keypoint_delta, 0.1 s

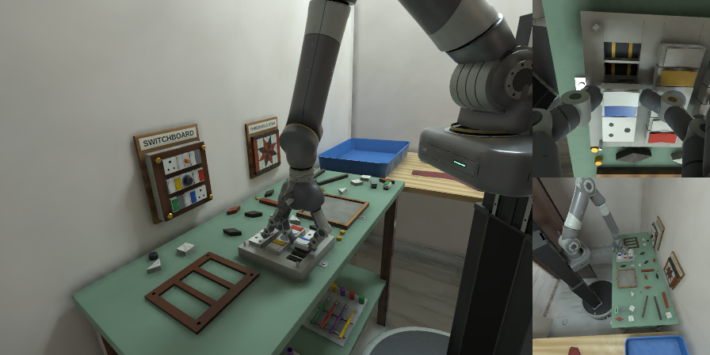R 66 403 637, -2 100 2, -78 -3 62, 39, tips 0 -33 175, 30 103 173, 0 30 178, -30 96 176. Base. Camera 1291, -2 33 94, 100 8 0

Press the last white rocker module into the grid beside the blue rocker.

R500507500488500509512501491t500512497i500505497m500481494r500500500
